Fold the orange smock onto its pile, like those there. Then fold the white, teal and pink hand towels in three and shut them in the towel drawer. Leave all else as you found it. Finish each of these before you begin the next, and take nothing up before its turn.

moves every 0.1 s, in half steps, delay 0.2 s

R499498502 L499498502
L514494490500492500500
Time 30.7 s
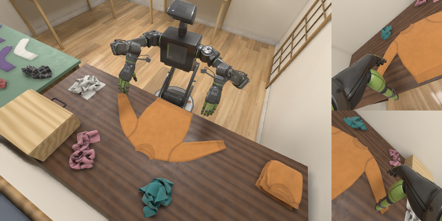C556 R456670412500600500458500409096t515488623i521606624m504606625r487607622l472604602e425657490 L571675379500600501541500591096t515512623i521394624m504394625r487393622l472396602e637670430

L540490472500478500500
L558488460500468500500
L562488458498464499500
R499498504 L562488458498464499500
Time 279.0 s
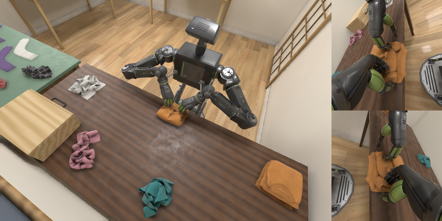C556 R516705412497600505548505412041t515519624i521574625m504575625r487574621l473577609e443686462 L548705394505600501600495505041t515481624i521426625m504425626r488425622l473423609e632683360

R464448499 L518446468
R457442499 L522444462
R457446499 L524446460
R471466499 L516464474
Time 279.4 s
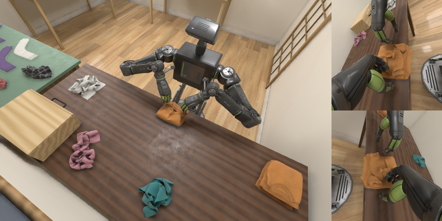C556 R509694412497600505548505412041t515519624i521574625m504575625r487574621l473577609e441680465 L551694388505600501600495505041t515481624i521426625m504425626r488425622l473423609e636676360

R490488500
L500498500
hold
hold
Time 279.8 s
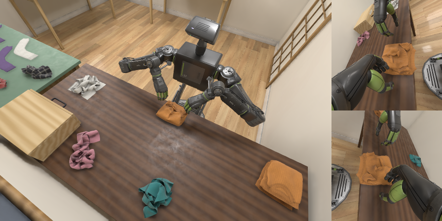C556 R505689411497600505548505412041t515519624i521574625m504575625r487574621l473577609e440677467 L553689384505600501600495505041t515481624i521426625m504425626r488425622l473423609e638674360

R502498501
hold
R503498500 L500500500
hold
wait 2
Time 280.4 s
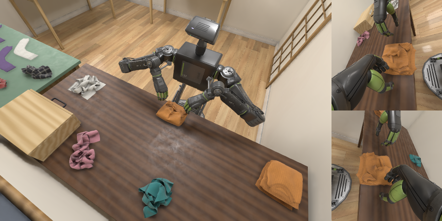C556 R505689411497600505548506412041t515519624i521574625m504575625r487574621l473577609e440677467 L553690384505600501600495505041t515481624i521426625m504425626r488425622l473423609e638674360

R498498503498506499500t500488500i500512500m500512500r500513500l500511500 L474504499499510502500t500512500i500488500m500488500r500488500l500488500
R494498505497512498500t500476500i500524500m500522500r500518501l500520497 L445508495500522503500t500524500i500476500m500479500r500477500l500479497
R491500506495514497500t500472499i500527500m500526501r500527501l499524493 L431510493499526504500t500523500i500480500m500478500r500477500l500481496
R491500506494514498500t500479498m500522500r500521500 L433508491499526504500i500486500m500485500l500489496
R493498507494516498500i500509499r500514499l500509495 L435510491499526504500
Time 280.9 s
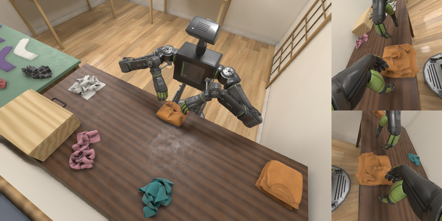C556 R504689411498600503543504410072t515504625i521591626m504590626r487588622l472592608e439677469 L545691383504600501600496494071t515496625i521409626m504411626r488410622l472408608e629677358

R493498507497516498500t500496499i500503499l500502499 L437514492499526504500m500498499l500498499
R492500504498516499500 L440520494499526504500
R490502503500518500500 L445528495500524503500
R490504503500518500500l500501500 L447532494499522502500
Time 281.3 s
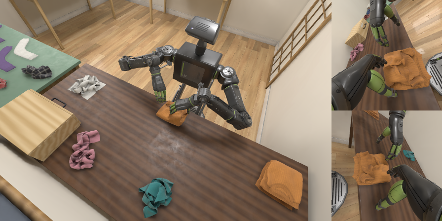C556 R502690412500600500532500405096t515488623i521605624m504606626r487606622l472604602e438677473 L531694381501600500597499475090t515506624i521401626m504401625r487401622l472401605e616680357

R489504502499518502500 L452532495499520502500
L471518499499512502500
R499498502500504500500 L493506500500504500500
hold
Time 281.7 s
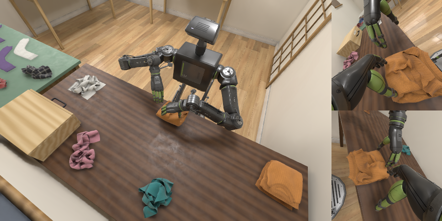C556 R500691413500600500519500402096t515487623i521606624m504607626r487606622l472604602e438677474 L520701380500600500592500460090t515506624i521401626m504401625r487401622l472401605e608684358

L504498501
hold
hold
L502496501
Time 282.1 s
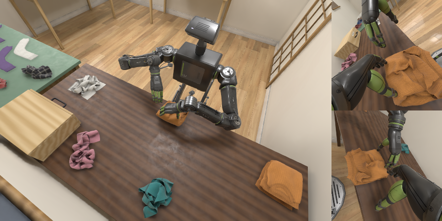C556 R500691413500600500519500402096t515487623i521606624m504607626r487606622l472604602e438677474 L519702380500600500591499459090t515506624i521401626m504401625r487401622l472401605e608684358

L503496500
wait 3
L502500501
L503504502
L503508502
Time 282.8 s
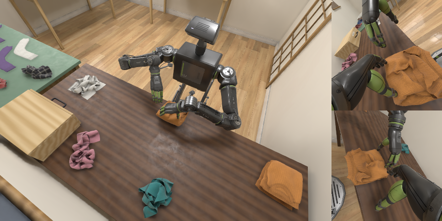C556 R500691413500600500519500402096t515487623i521606624m504607626r487606622l472604602e438677474 L519701380500600500591500459090t515506624i521401626m504401625r487401622l472401605e608684358

L502510501
L502510501
L502510501
L502510501
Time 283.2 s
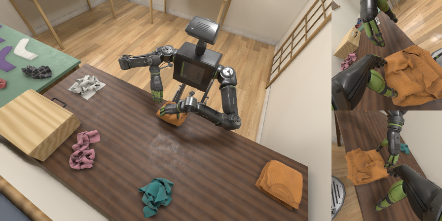C556 R500691413500600500519500402096t515487623i521606624m504607626r487606622l472604602e438677474 L520704380501600500591499459090t515506624i521401626m504401625r487401622l472401605e608685358

L502510501
L502510501
L502510501
L502510501
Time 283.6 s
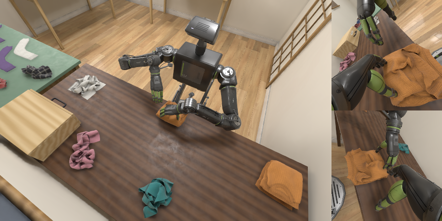C556 R500691413500600500519500402096t515487623i521606624m504607626r487606622l472604602e438677474 L520706380500600500591499459090t515506624i521401626m504401625r487401622l472401605e609687358

L502510501
L502510501
L502510501
L502510501
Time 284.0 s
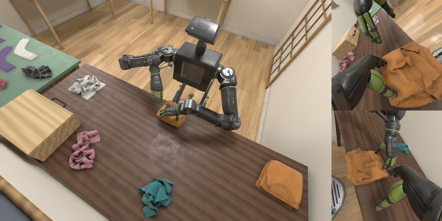C556 R500691413500600500519500402096t515487623i521606624m504607626r487606622l472604602e438677474 L520708380500600500591499459090t515506624i521401626m504401625r487401622l472401605e609688359

L502510501500502503500
L502510501
L503510502500500500500
L503512502
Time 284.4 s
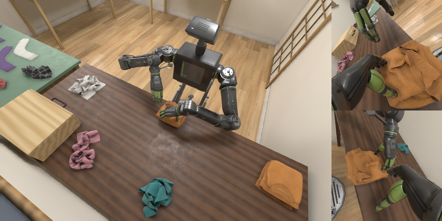C556 R500691413500600500519500402096t515487623i521606624m504607626r487606622l472604602e438677474 L519711380500600500591500458090t515506624i521401626m504401625r487401622l472401605e610689359

L502512501i500500499
L503514500
L502496501t501499501
Lm500499501
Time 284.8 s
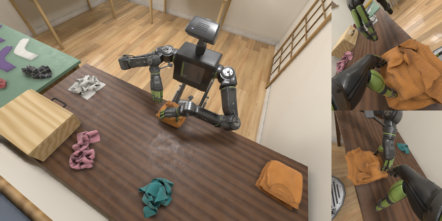C556 R500691413500600500519500402096t515487623i521606624m504607626r487606622l472604602e438677474 L519713380500600500591500459091t514506624i521401625m504401625r487401622l472401605e610690360

hold
Lt502499500
Li500501501
hold
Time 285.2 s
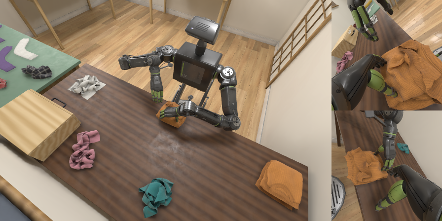C556 R500691413500600500519500402096t515487623i521606624m504607626r487606622l472604602e438677474 L519712380500600500591500459091t515506625i521400625m504400626r487401622l472401605e610690359

Lt501499500m500500499
hold
hold
hold
R513502485500506500500 L495500487
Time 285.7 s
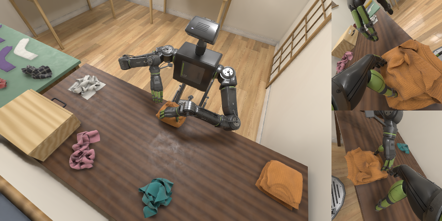C556 R500691413500600500519500402096t515487623i521606624m504607626r487606622l472604602e438677474 L519712380500600500591500459090t515506624i521401626m504401625r487401622l472401605e610690359

R523504467500512500500 L488500472t501498500
R526506460500514500500 L484500464
R526508460500514500500 L483500466
R525508461499514502500 L482500467
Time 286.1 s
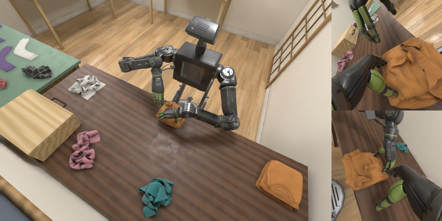C556 R503692407501600500512500401096t515487623i521606624m504607626r487606622l472604602e440678465 L517712375500600500591500459090t517505624i521401626m504400625r487401622l472401605e608689359

R525506461499514502500 L483498468t498500500
R527506463499514502500 L483498468
R525506461500514500500 L483498468t497500500
R522508462500514500500 L483498468
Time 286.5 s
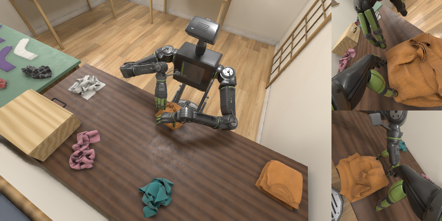C556 R509694398500600500501500400096t515487623i521606624m504607626r487606622l472604602e445678453 L513712368500600500591500459089t516505624i521401626m504400625r487401622l472401605e604688359

R521508464500514500500 L483498468t499500500
R521508464499514502500 L483498468t500501500
R520510462499516502500e520486465 L482496470499500502500t501501500
R518510461500516500500e517476470 L482496470
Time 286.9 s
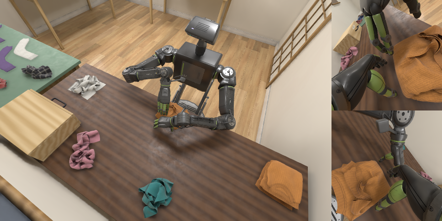C556 R513696391500600500492500400096t515487623i521606624m504607626r487606622l472604602e450678445 L510713361500600500591500459089t514505624i521401626m504400625r487401622l472401605e601687359

R517510463498514499500e520484472 L482498470
R518512464498514499500 L484498471
R516514467500514500500 L486496475
R514520470500510500500 L492496484
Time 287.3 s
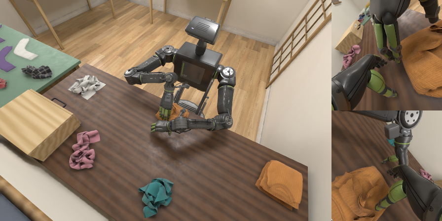C556 R517699381500600500479500402096t515487623i521606624m504607626r487606622l472604602e456675436 L505713354500600500591500459090t515506624i521401626m504400625r487401622l472401605e595685360

R511522478 L496498492
R507514490
hold
R502498501
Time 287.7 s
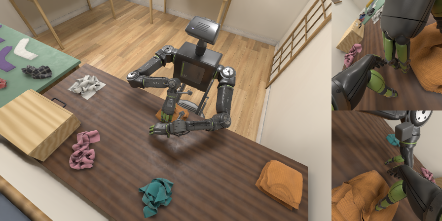C556 R519703376500600501475501403096t515488623i521606624m504607626r487606622l472604602e459677433 L504713351500600500591500459090t515506624i521401626m504400625r487401622l472401605e593684360

hold
L502496501
R499490502 L502480504
R499484502 L501460506
R499480502 L503450507
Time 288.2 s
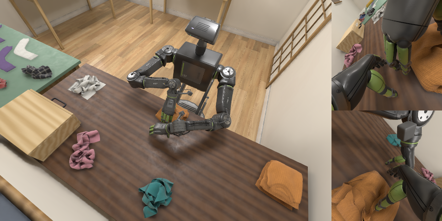C556 R519703376500600500475500403096t515488623i521606624m504607626r487606622l472604602e459677433 L504712351500600500591500459090t515506624i521401626m504400625r487401622l472401605e593684360

R502480501 L503450507
R502480501 L503452507
R500482500 L503456507
R499488502 L502472504
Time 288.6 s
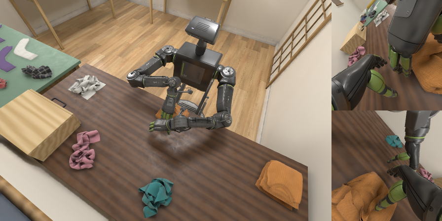C556 R519699376500600500475500403096t515488623i521606624m504607626r487606622l472604602e460675432 L504701352500600500591500459090t515506624i521401626m504400625r487401622l472401605e592679359

L500488503
hold
hold
B499500500
B491500500
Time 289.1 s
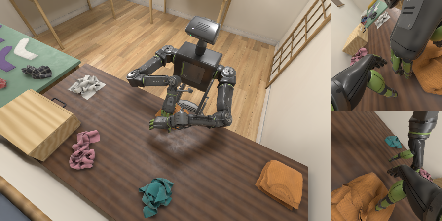C556 R519697376500600500475500403096t515488623i521606624m504607626r487606622l472604602e460674432 L504697353500600500591500459090t515506624i521401626m504400625r487401622l472401605e592677359

B476500500
B461500500
B451500500
B448500499
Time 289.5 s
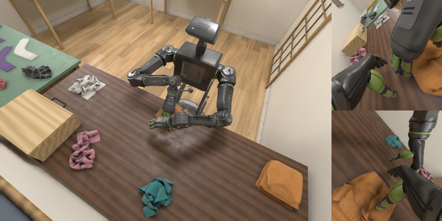C556 R521698381500600501475501403096t515488623i521606624m504607626r487606622l472604602e464674440 L507698357500600500591500459090t515506624i521401626m504400625r487401622l472401605e597677366

B453500499
R496502495500500500500 B466500500
B483500500
hold
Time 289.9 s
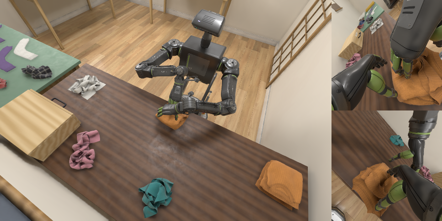C556 R533697401500600500475500403096t515488623i521606624m504607626r487606622l472604602e473674457 L518697378499600499591500459090t515506624i521401626m504400625r487401622l472401605e605677384

hold
hold
hold
hold
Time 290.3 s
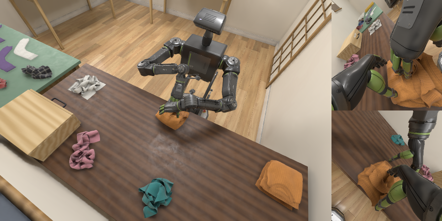C556 R533698402500600500475500403096t515488623i521606624m504607626r487606622l472604602e474674458 L518698379500600500591500459090t515506624i521401626m504400625r487401622l472401605e606677385

hold
hold
hold
hold
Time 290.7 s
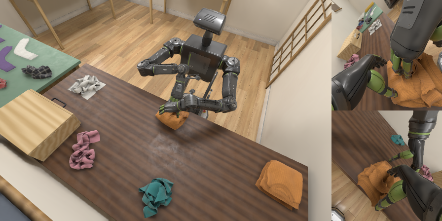C556 R533697402500600500475500403096t515488623i521606624m504607626r487606622l472604602e474674458 L519697379500600500591500459090t515506624i521401626m504400625r487401622l472401605e606677384

R500500503 L500500503
R502512501 L502514501
R500526500 L500530500
R501534498 L500538497
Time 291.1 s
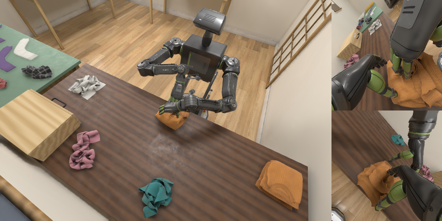C556 R533698402500600500475500403096t515488623i521606624m504607626r487606622l472604602e474674458 L518698379500600500591500459090t515506624i521401626m504400625r487401622l472401605e606677385

R501534498 L498538499
R500534500 L500538500
R500530500 L500534500
R502518501 L500520500
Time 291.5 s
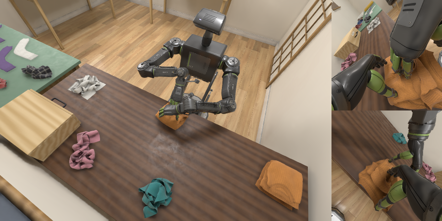C556 R533705401500600500475500403096t515488623i521606624m504607626r487606622l472604602e473680460 L518707378500600500591500459090t515506624i521401626m504400625r487401622l472401605e607682385

hold
Li500499500
hold
hold
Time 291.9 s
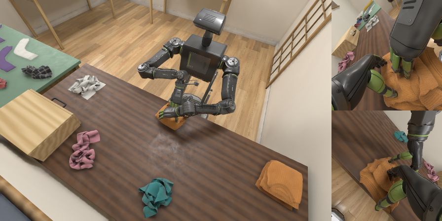C556 R533709401500600500475500403096t515488623i521606624m504607626r487606622l472604602e473681460 L518710378500600500591500459091t515506624i521400626m504400625r487401622l472401605e607684386

Lt500499501
L500500503
L499500502
Lm500501501r500503500l500503501
Lt500495501i500502501m500503501r500505500l500504502
Lt500490502i500505501m500504501
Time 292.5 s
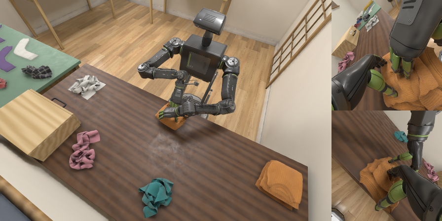C556 R533709401500600500475500403096t515488623i521606624m504607626r487606622l472604602e473681460 L518710378500600500591500459091t515506625i521400626m504400625r487401622l472401605e607684386

Lt500485502i500508501m500505500
hold
Lt500492500i500503500r500501500
Lt500499500r500502500l500502501
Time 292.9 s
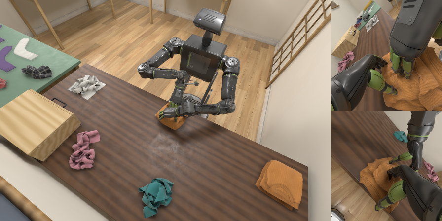C556 R533709401500600500475500403096t515488623i521606624m504607626r487606622l472604602e473681460 L518710378500600500591500459079t515499626i521405627m504404626r488405622l473405607e607684386

Lt500504499i500498499r500503500
L500500503t500506499
L500502503t500506499i500497500
Li500498500r500501500l500501500
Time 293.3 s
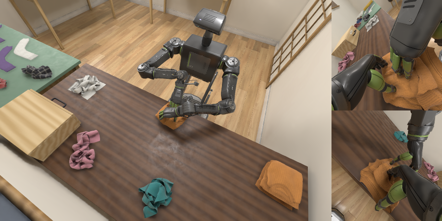C556 R533709401500600500475500403096t515488623i521606624m504607626r487606622l472604602e473681460 L518710378500600500591500459075t515496626i521407626m504406625r488408622l472406608e607684386

L502500501t500503499r500501500
L502500501t500503499l500501500
L502502501m500499500
hold
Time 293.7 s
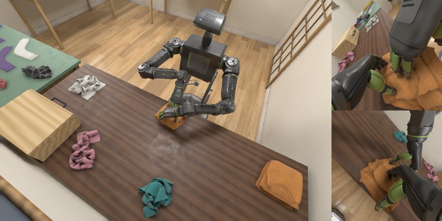C556 R533709401500600500475500403096t515488623i521606624m504607626r487606622l472604602e473681460 L518711378500600500591500459080t515500625i521405626m504406625r488409622l473408608e607684386

Lr500501500
L500500503
hold
Lt500501500
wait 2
L502500501
L502502501
hold
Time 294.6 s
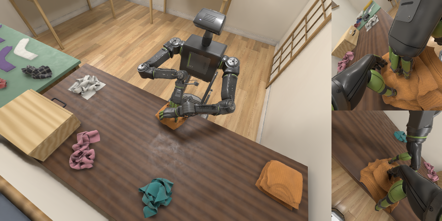C556 R533709401500600500475500403096t515488623i521606624m504607626r487606622l472604602e473681460 L518711378500600500591500459083t515502625i521405626m504405625r488410622l473408608e607684386

R503500507
R508500513
R510502517 L500500500
R510502520 L500502500
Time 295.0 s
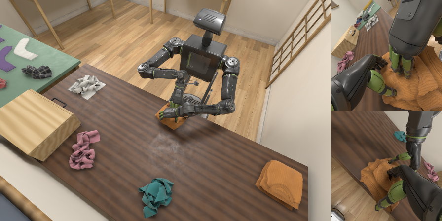C556 R533709402500600500475500403096t515488623i521606624m504607626r487606622l472604602e474681460 L518712378500600500591500459083t515502625i521405626m504405625r488410622l473408608e607685386

R510502520500498500500
R510500520 Li500499500
R510500520500498500500 L500500503
R510500520500496500500 L500502503
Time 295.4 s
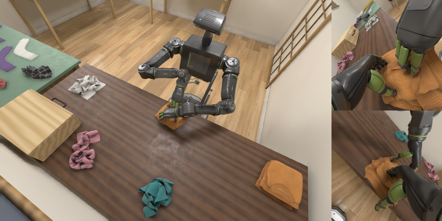C556 R536710406500600500476500403096t515488623i521606624m504607626r487607622l472604602e474682460 L518712378500600500591500459083t515502625i521405626m504405625r488410622l473408608e607685386

R510500520
R510500520500498500500
R510502520500496500500
R510502520 L502502501
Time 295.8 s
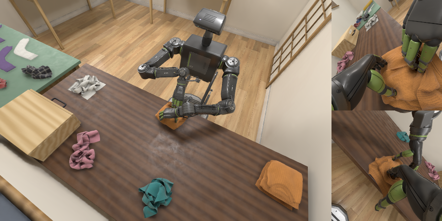C556 R537710410500600500477500403096t515488623i521606624m504607626r487607622l472604602e474683461 L518712378500600500591500459083t515503625i521404626m504405625r488410622l473408608e607685386

R510500520500498500500e496488499
R509500519500498500500e496482499
R509500519500496500500e494484501
R509502519e498486499
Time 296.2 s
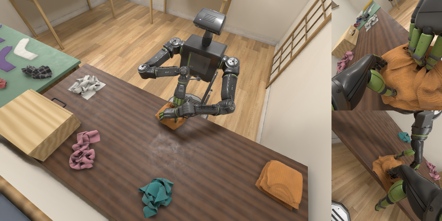C556 R540711414500600499480499402096t515488623i521606624m504607626r487606622l472604602e473682460 L518713378500600500591500459083t515503625i521404626m504405625r488410622l473408608e607685386

R507502517502498501500e496492499
R507500517e498500499 L502502501
R508500516500498500500e497502500
R508502516
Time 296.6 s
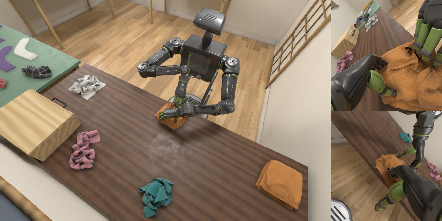C556 R541711418500600500482500402096t515488623i521606624m504607626r487606622l472604602e473680460 L518713378500600500591500459083t515503625i521404626m504405625r488410622l473408608e607685386

R507502517500498500500
R507502517500496500500e497490500
R506500512e496486499
hold
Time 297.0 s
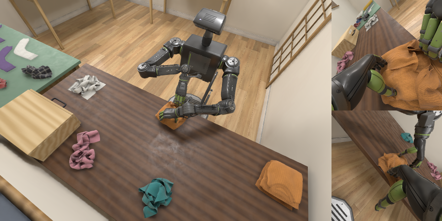C556 R543712421500600500483500401096t515488623i521606624m504607626r487606622l472604602e473680460 L518713378500600500591500459083t514503625i521404626m504405625r488410622l473408608e607685386

L500502500
hold
hold
hold
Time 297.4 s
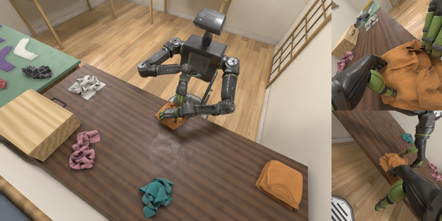C556 R543712422500600500484500401096t515488623i521606624m504607626r487606622l472604602e473678460 L518713378500600500591500459083t515503625i521404626m504405625r488410622l473408608e607685386

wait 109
R496482502t500512501i500489501m500488499r500488500l500492504
R490466500501498498500
R488458499500496500500t500513501i500487501m500489500r500489500e481460509
R488460499500496500500t500512500i500489500m500487500r500489500l501495502e483444510
R487462498t500513500i500489500m500487500r500488500l501486503e485456511
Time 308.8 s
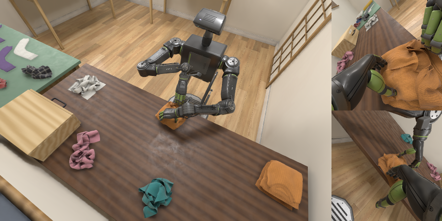C556 R542708422500600500485500401082t515498624i521595625m504596625r487596622l472597606e471674461 L518713378500600500591500459083t515503625i521404626m504405625r488410622l473408608e607685386

R482464494500498500500t500512500i500490500m500488500r500489500l500480503e484472516
R479472488500496500500t500511500i500489500m500488500r500488500l500483502e482486519
R473480483500496500500t500511500i500488500m500488500r500488500l500487500
R471486479500496500500t500509500i500488500m500488500r500488500l500496500
